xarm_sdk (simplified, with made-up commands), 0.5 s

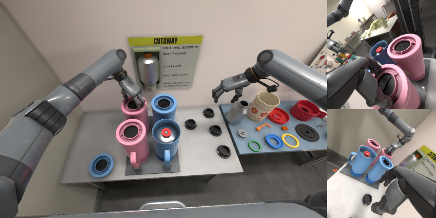R 542 -313 379, 0 0 -100, 20 98 0, 60, tips 17 8 124, 27 85 125, 6 85 125, -13 40 67. L 602 128 316, 2 2 -100, 57 82 3, 73, tips 17 -1 123, 28 -91 125, 6 -91 125, -13 -40 66. Base. Camera 123 -5 869, 61 -3 -79, -5 -100 0
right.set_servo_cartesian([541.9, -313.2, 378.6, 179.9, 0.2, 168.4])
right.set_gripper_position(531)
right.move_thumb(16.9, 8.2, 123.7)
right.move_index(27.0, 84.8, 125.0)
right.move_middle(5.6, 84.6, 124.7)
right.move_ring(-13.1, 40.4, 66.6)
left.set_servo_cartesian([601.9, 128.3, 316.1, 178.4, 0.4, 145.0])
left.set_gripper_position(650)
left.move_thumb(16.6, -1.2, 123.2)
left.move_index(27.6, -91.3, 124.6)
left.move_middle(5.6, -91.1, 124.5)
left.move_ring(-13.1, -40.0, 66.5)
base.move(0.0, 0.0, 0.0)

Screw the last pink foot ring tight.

right.set_servo_cartesian([543.4, -312.7, 377.9, 179.9, 0.1, 168.4])
right.set_gripper_position(534)
right.move_thumb(17.1, 7.8, 123.6)
right.move_index(27.3, 84.9, 125.0)
right.move_middle(5.6, 84.7, 124.8)
right.move_ring(-13.2, 40.4, 66.7)
left.set_servo_cartesian([601.0, 128.2, 324.4, 179.7, 0.2, 160.6])
left.set_gripper_position(584)
left.move_thumb(17.6, -6.7, 124.0)
left.move_index(27.7, -91.3, 124.6)
left.move_middle(5.6, -92.0, 124.9)
left.move_ring(-13.1, -40.0, 66.6)
